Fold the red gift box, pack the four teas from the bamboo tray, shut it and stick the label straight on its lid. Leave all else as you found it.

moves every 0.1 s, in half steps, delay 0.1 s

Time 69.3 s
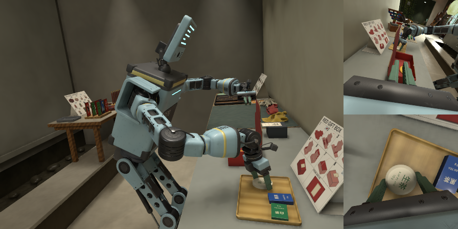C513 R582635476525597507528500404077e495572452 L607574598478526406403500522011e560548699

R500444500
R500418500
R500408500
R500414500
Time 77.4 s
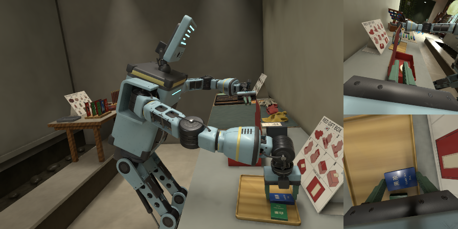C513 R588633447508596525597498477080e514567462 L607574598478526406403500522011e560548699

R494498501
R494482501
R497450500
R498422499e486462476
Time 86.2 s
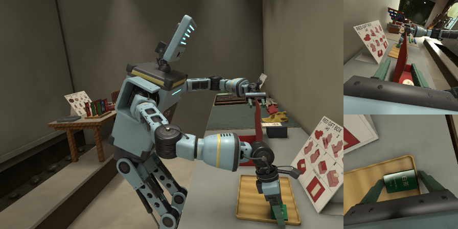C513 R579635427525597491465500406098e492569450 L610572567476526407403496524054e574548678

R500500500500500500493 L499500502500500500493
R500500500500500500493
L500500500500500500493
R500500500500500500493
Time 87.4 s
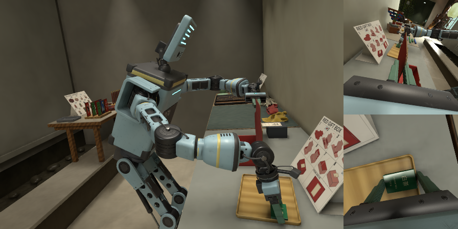C513 R579635427525597491466500406084e492569450 L610572567476526407403496524006e574548678

L500500500500500500497
hold
hold
hold
hold
L500500500500500500504
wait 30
R500498500
R500488500 L493500502500500497500
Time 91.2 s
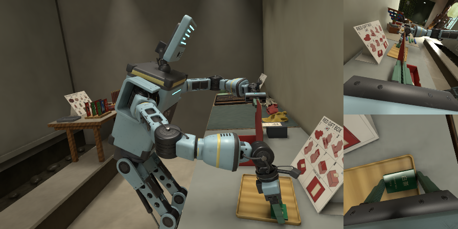C513 R579635427525597491466500406084e492569450 L610572567476526407403496524002e574548678

R500474500 L487500503498500493500
R500446500
R500424500
R500412500e494462485 L500500500500500500500
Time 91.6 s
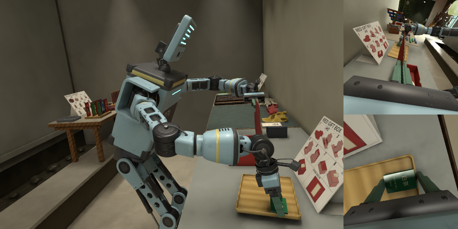C513 R579626427525596491466500406084e491566449 L608572567477526406403500524002e573548679

R500418500500500500504e496464489 Le500494500
R498446499e498478493
R500476500
R499498502502500501493
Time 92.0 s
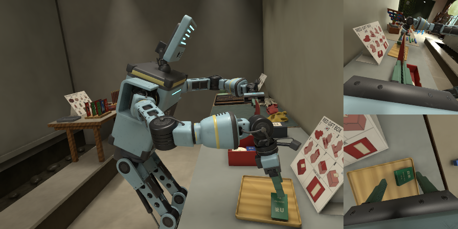C513 R579612427524597491466500406079e490560446 L608572568477526406403500524002e574548679

R503498500500500500500
R500502500500500500493
hold
R500500500500500500493
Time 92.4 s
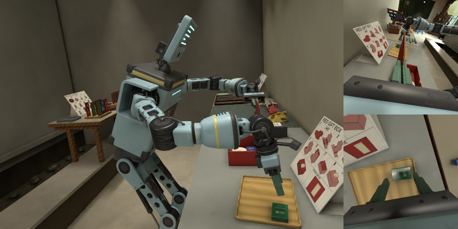C513 R579612427524597491466500406064e490560446 L608572567477526406403499524002e574548679

hold
R500500500500500500493
R500500500
R500500500500500500493
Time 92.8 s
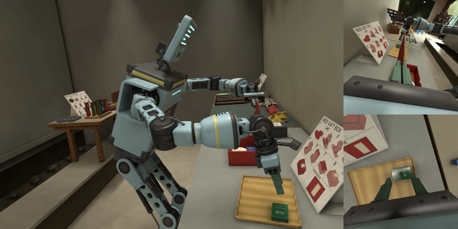C513 R579612427524597491466500406050e490560446 L608572567477526406403500524002e574548679

hold
R500500500500500500493
hold
R500500500500500500493
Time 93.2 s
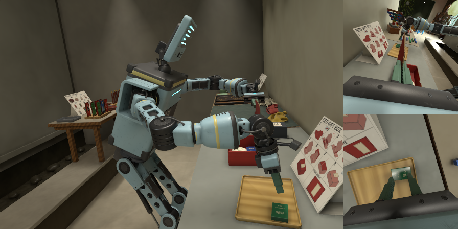C513 R579612427524597491466500406036e490560446 L608572567477526406403500524002e574548679

hold
R497500500500500500540
R492500504500500500540
R488500506500500500540
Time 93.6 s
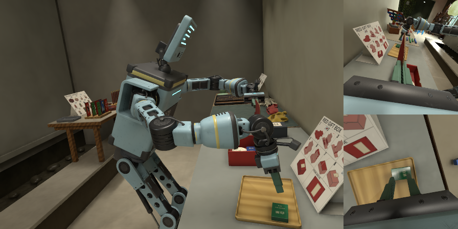C513 R579612427524597491466500406039e490560446 L608572567477526406403500524002e574548679

R486500504500500500540
R485500503500500500537
R486500504
R489500504
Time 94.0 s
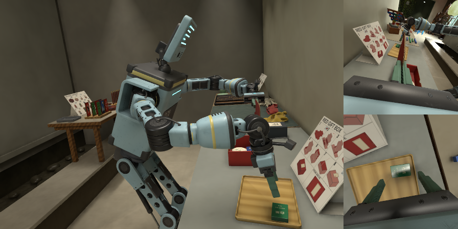C513 R576612428524597491466500406097e487559445 L608572567477526406403500524002e574548679

hold
hold
R500500500
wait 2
R517536498500506500500
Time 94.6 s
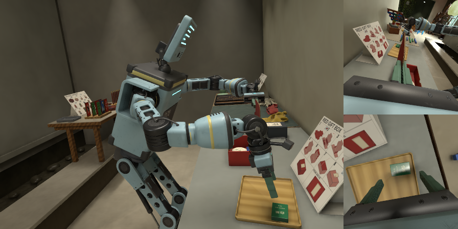C513 R575612429524597491466500406098e485559444 L608572567477526406403500524002e574548679

R531572497500510500500
R527588499500508500500
R517584498500506500500
R506566499
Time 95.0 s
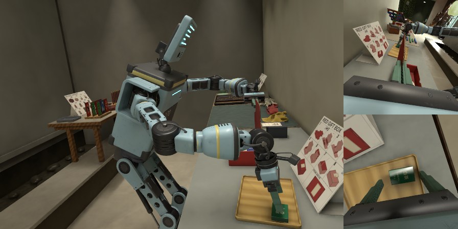C513 R580626428524597490461500408098e491565448 L608572567477526406403499524002e574548679

R501544498
R500522500
R500512500500500500493
hold
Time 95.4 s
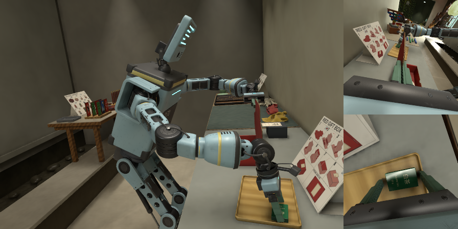C513 R580633428524596489460499408098e493569450 L608572568477526406403500524002e574548679

hold
R500510503503500500493
hold
R500510503503498500493
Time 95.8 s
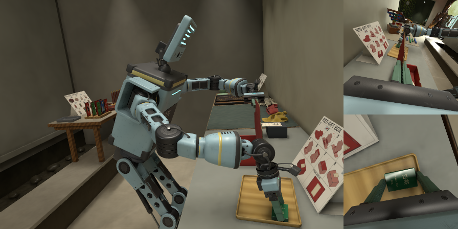C513 R580633428523596488459498409084e493569450 L608572568477526406403500524002e574548679

hold
R500510503504500498493
hold
hold
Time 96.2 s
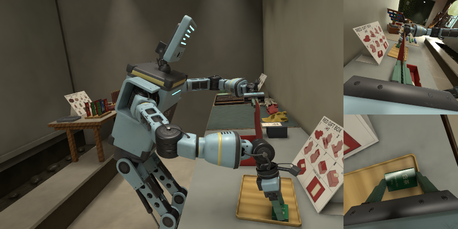C513 R580633428524596488459498409079e493569450 L608572568477526406403500524002e574548679

R499508504
R499500504
R499484504
R500452503e495474491
R500422500
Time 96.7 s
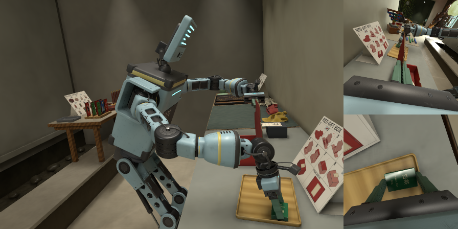C513 R580631428524596489460500408079e492568449 L608572567477526406403499524002e574548679

R500412500
R497420500
R500446500
R500476500
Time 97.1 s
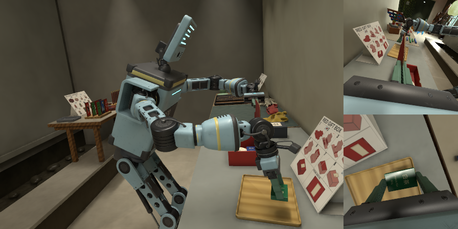C513 R580613428524596489460500409079e491561447 L608572567477526406403500524002e574548679

hold
hold
hold
R493498551500494500500
R484498603500490500500
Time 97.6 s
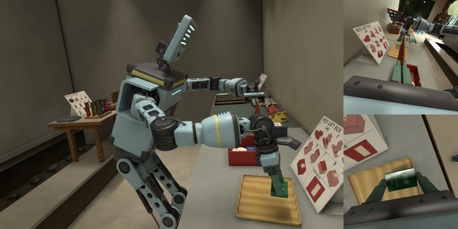C513 R580612428524596489460500409079e491560447 L608572567477526406403500524002e574548679

R480498623499490502500
R480498623502490501500e493500497
R482498624502490501500
R483498623500490500500
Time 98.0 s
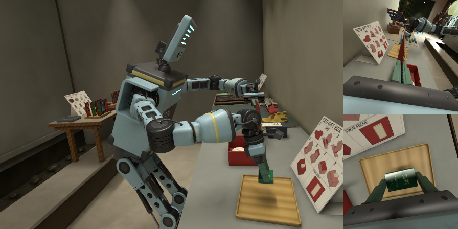C513 R576611453525596491467500406079e487561445 L608572568477526406403500524002e574548679

R482498624500490500500
R483498623502490501500
R490498621502490501500
R500500621500492500500e557514531
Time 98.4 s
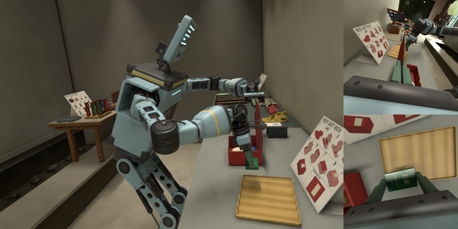C513 R572611480525596493474500404079e491564447 L608572567477526406403500524002e574548679

R517502619e573514543
R531500618e586516556
R537502617e587518568
R539502617e585516576
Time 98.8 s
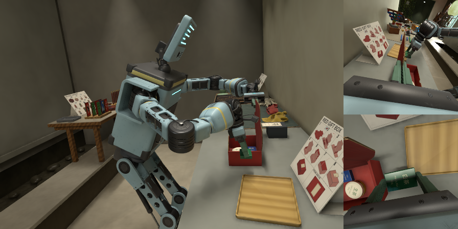C513 R576611506525596494477500403079e506567457 L608572567477526406403500524002e574548679

R546502612e581510581
R551508608e576506587
R563520594
R565542573
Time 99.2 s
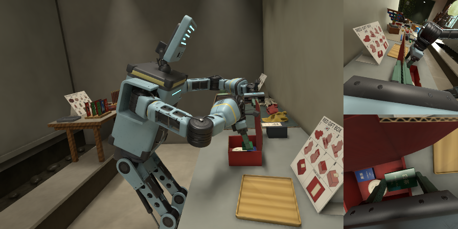C513 R585612531525597493477499403079e524570475 L608572567477526406403500524002e574548679

R541580541
R516604513
R504586498
R500550497
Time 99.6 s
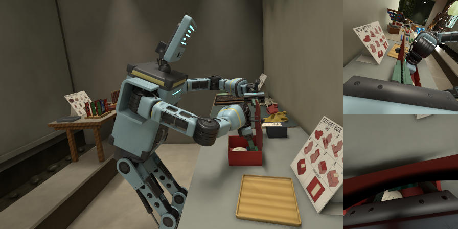C513 R595627541525597493477499403079e530576488 L608572567477526406403500524002e574548679

R498524499
R498510499500500500510
R500504497
hold
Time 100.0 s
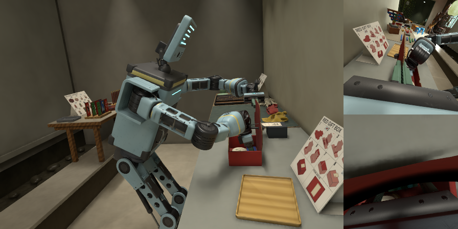C513 R595634541526596493477500403080e528579488 L608572567477526406403500524002e574548679

hold
R500494500
R500470500e506480492
R500440500
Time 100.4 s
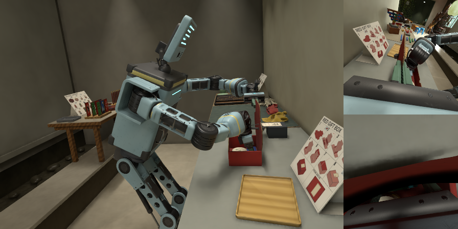C513 R595634541526596494477500403089e528580488 L608572567477526406403500524002e574548679

R500404500
R491388495503502503493
R456418472515512510500
R422462447526526519493e451504424
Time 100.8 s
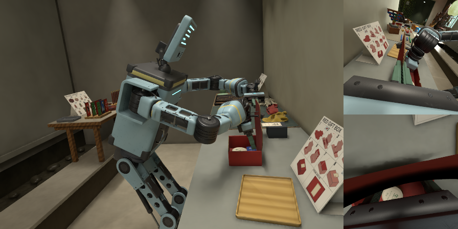C513 R594615541525597495477501403088e531571485 L608572567477526406403500524002e574548679

R420484433538538526493e435516419
R440484431546544529500e428518427
R460482429552548532493
R473480429555552534500
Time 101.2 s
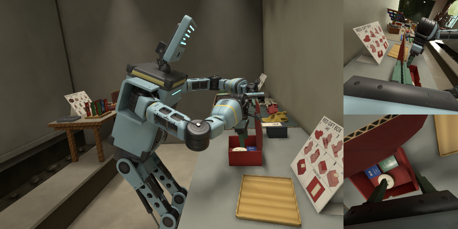C513 R579608528510598516451519415075e518573469 L608572567477526406403500524002e573548679

R486480432556554535493
R499480435556552535500
R508480439555552534500
R518478443552552534500
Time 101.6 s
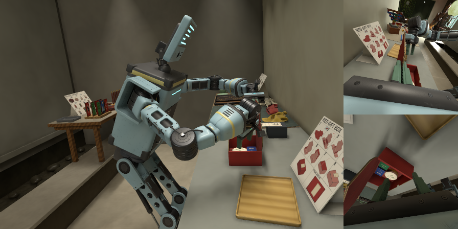C513 R576603513500584554417530453061e505577460 L608572568477526406403500524002e573548679

R547478448549548532500
R578480458547544528500
R592484472538536523500
R593486480531530520500
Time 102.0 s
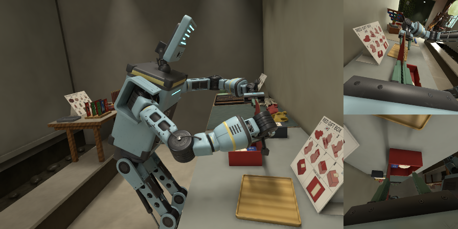C513 R586599501508559580401517498061e506579462 L608572567477526406403500524002e573548679

R588490499526526516500
R578504534521522512500
R553512556514514509500
R498508544
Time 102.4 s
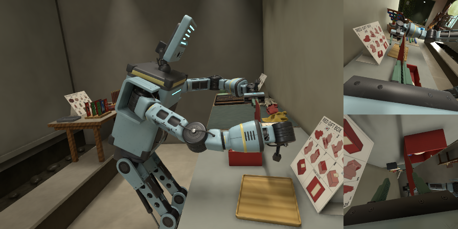C513 R604597501519542589402502520061e520575472 L608572567477526406403500524002e574548679

R455502528e439542464
R446502531498502499500
R459500547
R478496559
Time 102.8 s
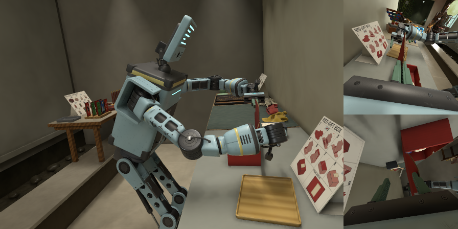C513 R599598509522540589403500523061e512582469 L608572567475526407403499525002e574548679

R492492563
R502488561
R508488560
R514488568500500500500
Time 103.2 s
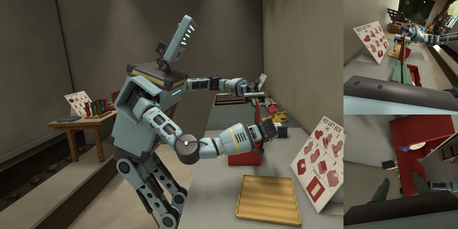C513 R597597521521541589403500523061e509586470 L609572568477526406403499524002e573548679

R517492568500500500493
R511496540
R503498513500500500493
hold
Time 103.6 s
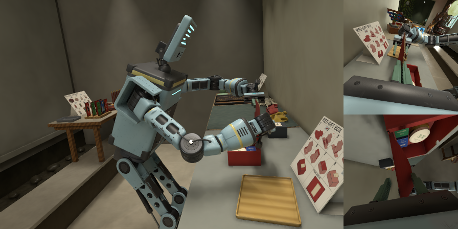C513 R600595533521541589403500523054e513587474 L608572568477526406403500524002e574548679

R500500500500500500493
hold
R500500500500500500493
hold
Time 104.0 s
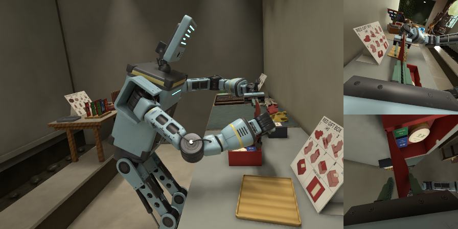C513 R599595533520541589403500522041e513587474 L608572567477526406403500524002e573548679

R500500500500500500493
hold
R501500498500502500493
hold
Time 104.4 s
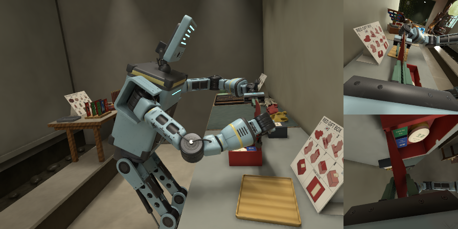C513 R599595534520541589402500522027e513587474 L608572567477526406403500524002e573548679

R501500498500500500493
hold
R500500500500500500495
hold
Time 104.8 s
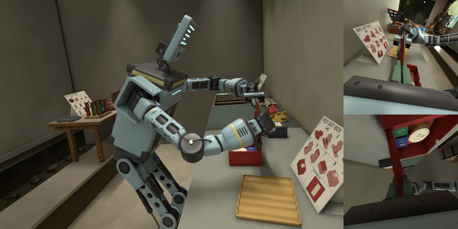C513 R600595533521541589403500522013e513587474 L608572567477526406403500524002e573548679

R500500500500500500497
hold
R500500500500502500497
hold
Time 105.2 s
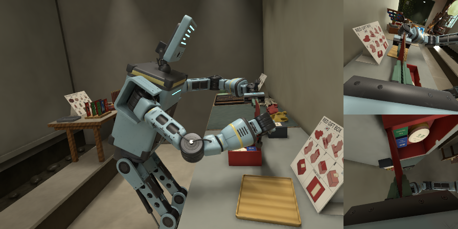C513 R599595533520541589402500522009e514587474 L608572567476526406403500524002e574548679

hold
L502500510500498500523
L505500525
L513500554
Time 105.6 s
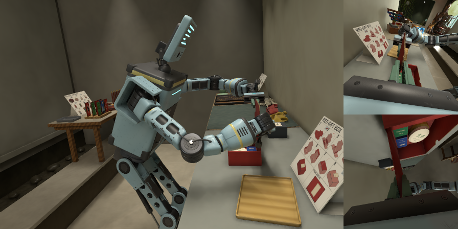C513 R599595533520541589403500522008e513587474 L609572569477526406403500524016e573548679

L521504573503500500476
L543526568506500499500
L557552551510502498500e508506483
R502502501500500500500 L543586530519502495500
